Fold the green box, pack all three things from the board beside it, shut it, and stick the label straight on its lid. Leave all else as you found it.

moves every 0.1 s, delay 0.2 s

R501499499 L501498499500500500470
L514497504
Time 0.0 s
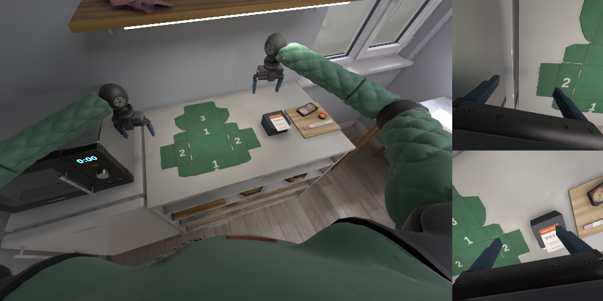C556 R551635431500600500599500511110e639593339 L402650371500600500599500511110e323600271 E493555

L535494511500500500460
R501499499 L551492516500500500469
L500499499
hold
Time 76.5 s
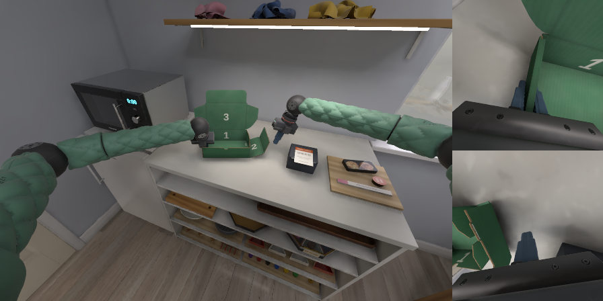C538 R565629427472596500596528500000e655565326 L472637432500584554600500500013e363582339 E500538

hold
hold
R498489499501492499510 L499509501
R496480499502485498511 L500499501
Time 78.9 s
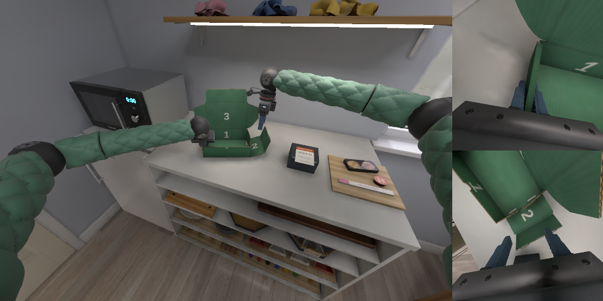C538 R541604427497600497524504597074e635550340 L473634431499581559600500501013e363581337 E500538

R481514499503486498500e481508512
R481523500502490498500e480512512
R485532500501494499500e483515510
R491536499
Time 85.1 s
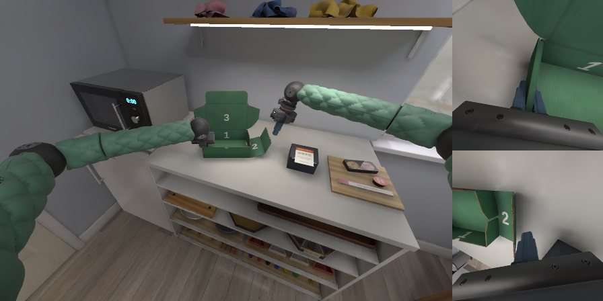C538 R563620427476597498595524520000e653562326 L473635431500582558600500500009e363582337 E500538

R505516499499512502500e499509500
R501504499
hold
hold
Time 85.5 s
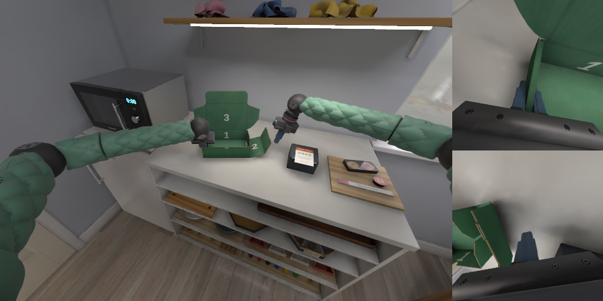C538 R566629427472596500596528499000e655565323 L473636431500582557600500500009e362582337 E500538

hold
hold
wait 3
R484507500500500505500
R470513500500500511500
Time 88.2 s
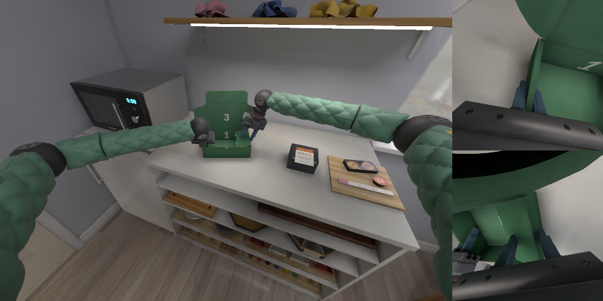C538 R526625428476597500597524499045e632560343 L473635431500582557600500500009e363582337 E500538

R501516508507500487500
R503512516513500494492e489500506
R505508513517500498500
R505504505518500500489
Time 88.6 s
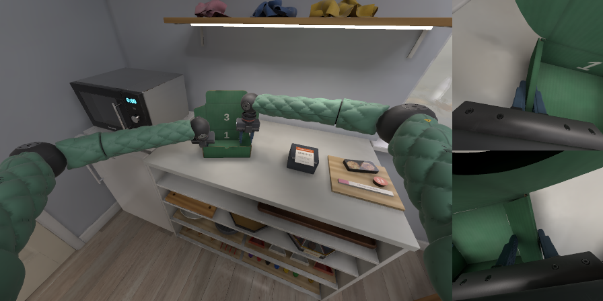C538 R527631430499600506600501500036e625557347 L473635431500582557600500501010e363582337 E500538

R507501500518500500500
R507500499518500500490
R507500499518501500490
R505501499518501500490e511505493
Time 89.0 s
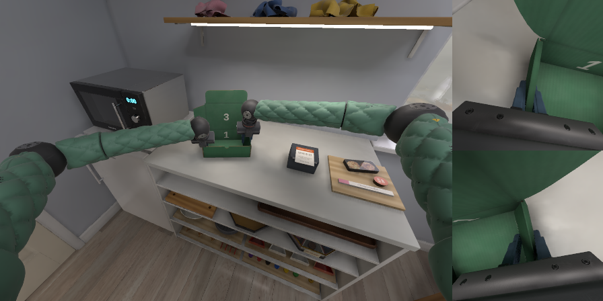C538 R529632432500595531600500500023e632556343 L473635431500582557600500500009e363582337 E500538

R504501499518500500490
R502500499516500500492
R501501499510500500500
hold
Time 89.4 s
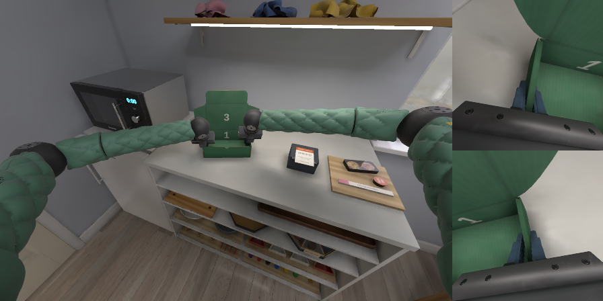C538 R530633433500584554600500500012e637558340 L473636431500582557600500500009e363582337 E500538

hold
R501501499500501499496
hold
hold
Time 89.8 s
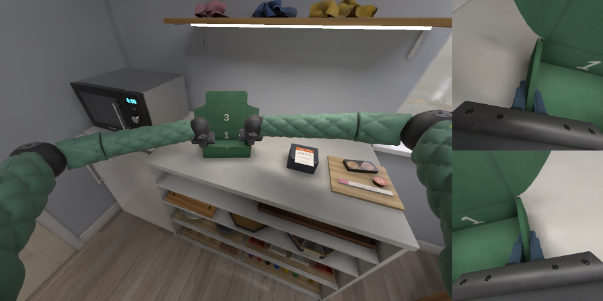C538 R530633433500581559600500500010e638559339 L473636431500582557600500500009e363582337 E500538

R500504499
R500508499
R500513499
R500517499
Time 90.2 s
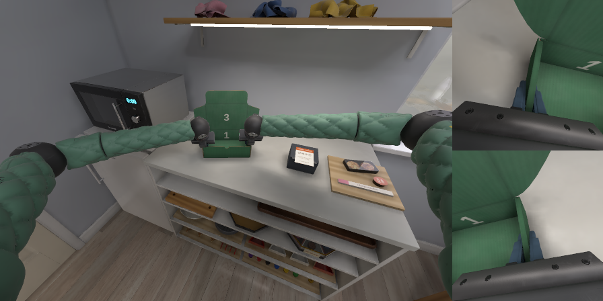C538 R530633433500581559600500500009e637559339 L473636431500582557600500500009e363582337 E500538

R500521499
R500521499e493511504
R500523499e493511504
R500525500e493513504
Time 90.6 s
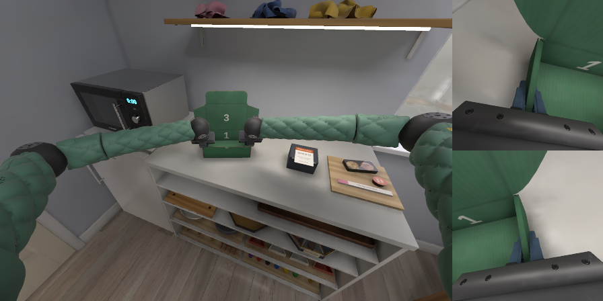C538 R530635433500581559600500500009e637560340 L473636432500582557600500500009e363582338 E500538

R500524500
R500521501502501500510 L501500500503500500500
R500521501503501500503
hold
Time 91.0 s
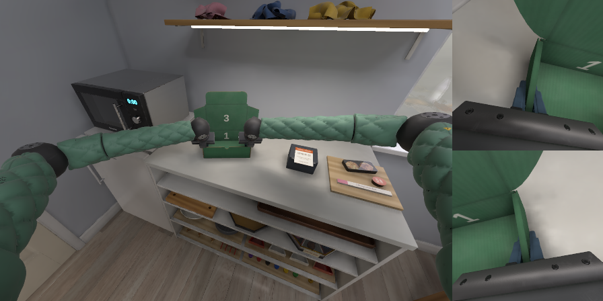C538 R530637433500583556600500500010e636560341 L473636432500582557600500500009e364582339 E500538

R500520502504501500497
hold
hold
R501518503506501499497
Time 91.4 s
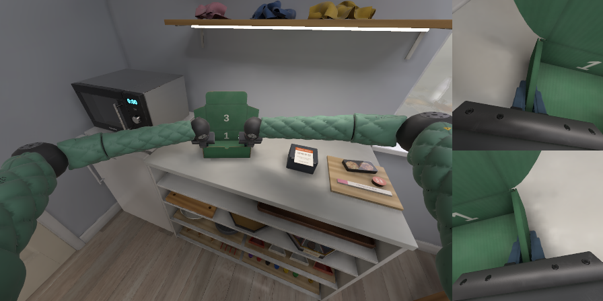C538 R530637433499584555600501500013e636560341 L473636432500582557600500500009e364582339 E500538

hold
hold
R501508503506501499503 L501500500503500500507
R501499503
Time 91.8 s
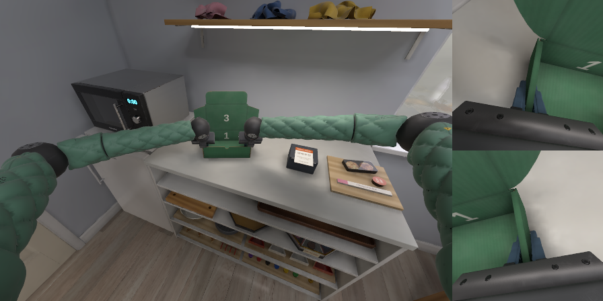C538 R530637433499584555600501500013e636560341 L473636432500582557600500500009e364582339 E500538

R500497503
R500496502504501499500 L500498500502500500505
R500487497496501500500 L500488498494500500500
R499474493487501500500e492482506 L500474497487500500500
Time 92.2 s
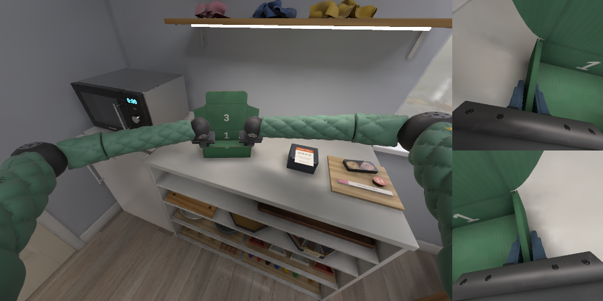C538 R530636433500582557600500500016e637560340 L473635431500582557600500500017e363582338 E500538

R499464491482500500500e489477507 L501464495482501500500e508489508
R499464490481500500503e487481508 L501464493481501500500e516481514
R500470489481500500500e486488508 L500470492480500500500e517480514
R503474491481499500500 L500472493482501500503
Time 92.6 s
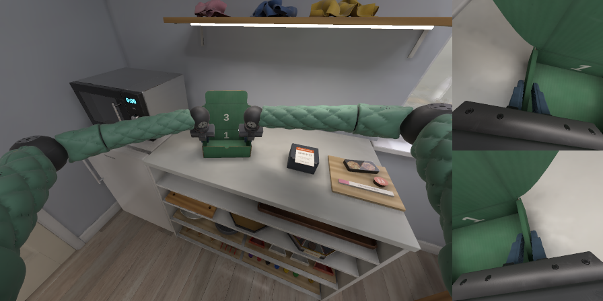C538 R530626430500592540600500499016e635551340 L473626429500592540600500499017e366575340 E500538

R513476492484496500500 L498477493486505499500
R524478492489493499503 L496477495493509498504
R537482486493489499500 L493477497499513496500
R546487478496487499500e531499478 L493476499504516494500
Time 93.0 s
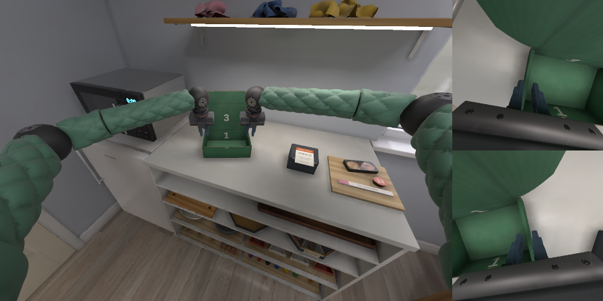C538 R534616426499599517600500503022e635547340 L473616427502598518600499495021e368569342 E500538

R549494471498486499500e535499473 L491479500506518494500
R547497468499486499504 L489480500506518494504e486502490
R545500466499486498500 L486481501506518494500e485502489
R544498467498486498503 L483481502506518494500e483501487
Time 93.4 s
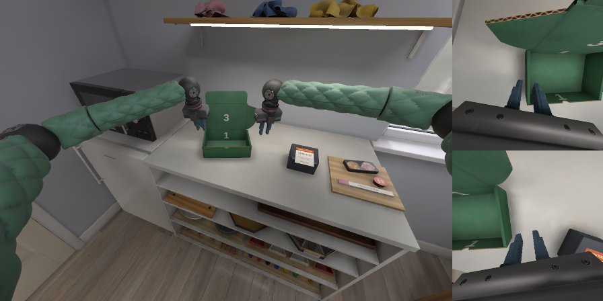C538 R552611417498599512598499522026e651545327 L469606427514597521596492472025e361568338 E500538

R545501465498486499500 L481483502506518494500
R545499466498486499500 L481481502506518494503
R545499466498486499500 L482482501506517494500
R544499466498486499504 L482483501506517494500
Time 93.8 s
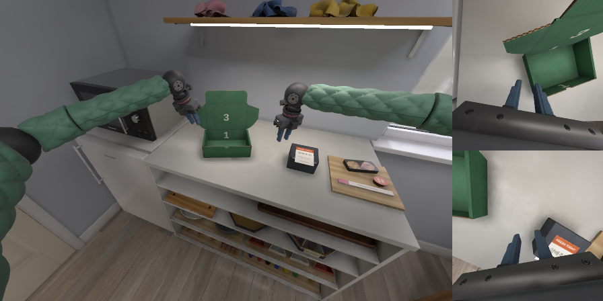C538 R573611402498600509590498543029e667546310 L461598428530593523582488444028e352568331 E500538

R545499465498486499500e526504461 L484484503506518493500
R544499466498486498500e524503461 L487485504506518494504
R544499467498486498500e521504462 L491486506506518494500
R544500466498486499505e521506458 L495488508506518494500
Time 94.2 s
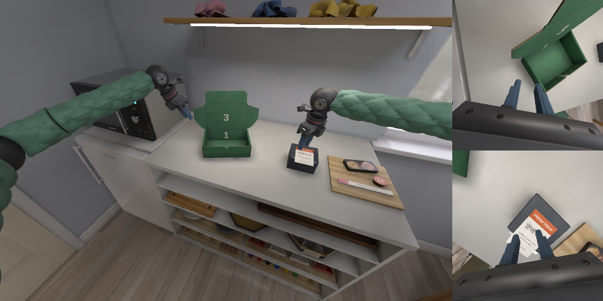C538 R589611390498600507581498559033e679548292 L456592430542588522566486426032e347570327 E500538

R545499466498486499500e520505456 L500489511506518493500
R545500466498486499500e518506456 L504489513506518494504
R546503467498486499500 L507489515507518494500
R545508470498486499504 L510491516507517494500
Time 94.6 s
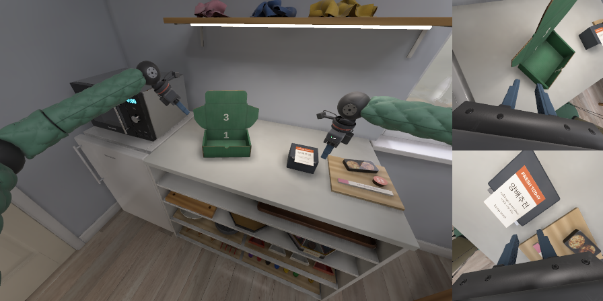C538 R608611376498600504567498574038e689550271 L454587434555582516544488411036e349572329 E500538

R545514472499486498500 L511494518506517494500
R544518474499486498500 L512492519506518494504
R543520476498486498500 L512493519506518494500
R538517480498488499500 L512492517506517494500e532504521
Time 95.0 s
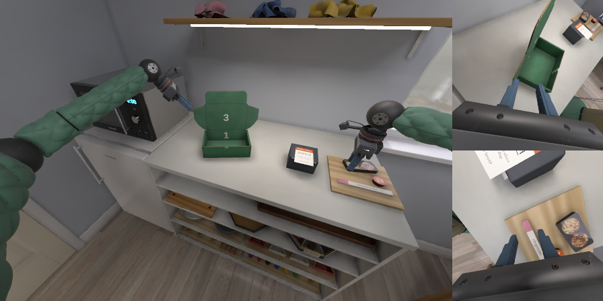C538 R627616364499600502550499586042e693554252 L459584442565576508519494402040e357576335 E500538

R522509487499493499500 L507495510504510496500e522500515
R508502494500497499503
hold
hold
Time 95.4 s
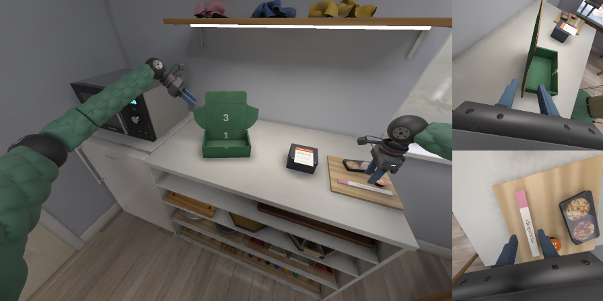C538 R640623357500600500538500593042e694556243 L463582448571571499499500400040e364576340 E500538

L499499499500500500500
hold
hold
hold
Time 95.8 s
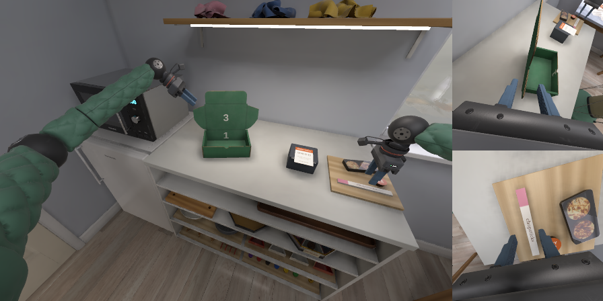C538 R640623357500600500537500593045e695555243 L463582448571571500499500400040e365576340 E500538

hold
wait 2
L498499498
L496499498
hold
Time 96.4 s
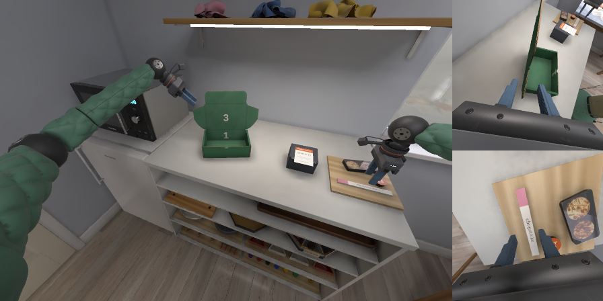C538 R640623357500600500537500593045e694555243 L463582448571571500499500400040e364576340 E500538

hold
L499498499
hold
R500502499
R500514499
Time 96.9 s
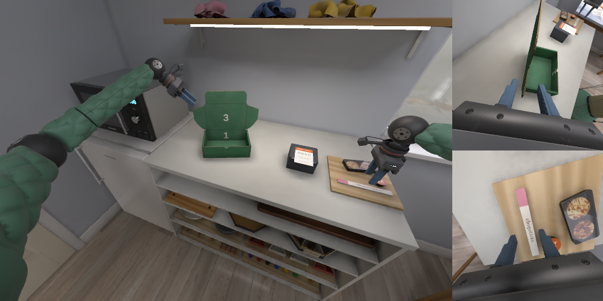C538 R640623357500600500537500593045e694555243 L462582448571571500499500400040e364576340 E500538

R501524500
R500525500500501501500
R499519499
R499514498
